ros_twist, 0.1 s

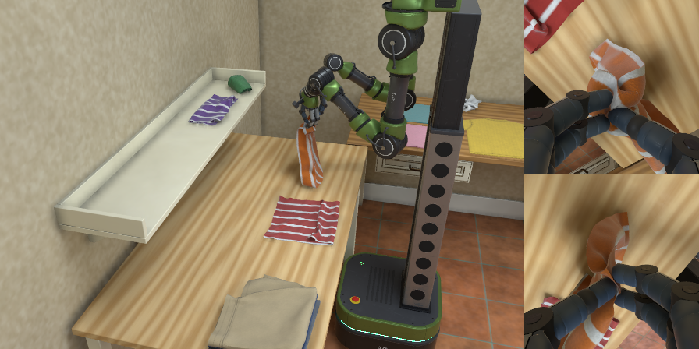R 415 -110 279, 2 4 -100, -83 -56 -4, 0, tips 0 -5 142, 12 8 145, -12 7 145. L 412 51 304, 2 -9 -100, 76 -64 7, 0, tips 0 6 141, 12 -7 145, -12 -8 144. Base. Camera 60 1904 1182, 25 -82 -51, -96 -27 -2

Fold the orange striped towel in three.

right_twist: {linear: {x: -0.014, y: -0.010, z: 0.029}, angular: {x: -0.08, y: -0.06, z: -0.16}}
right_gripper: {position: 0.000}
right_thumb: {thumb_x: 0.000, thumb_y: 0.000, thumb_z: 0.000}
right_index: {index_x: 0.000, index_y: 0.000, index_z: 0.000}
right_middle: {middle_x: 0.000, middle_y: 0.000, middle_z: 0.000}
left_twist: {linear: {x: -0.018, y: -0.014, z: 0.043}, angular: {x: -0.14, y: 0.04, z: -0.04}}
left_gripper: {position: 0.000}
left_thumb: {thumb_x: 0.000, thumb_y: 0.000, thumb_z: 0.000}
left_index: {index_x: 0.000, index_y: 0.000, index_z: 0.000}
left_middle: {middle_x: 0.000, middle_y: 0.000, middle_z: 0.000}
cmd_vel: {linear: {x: 0.000, y: 0.000}, angular: {z: 0.00}}
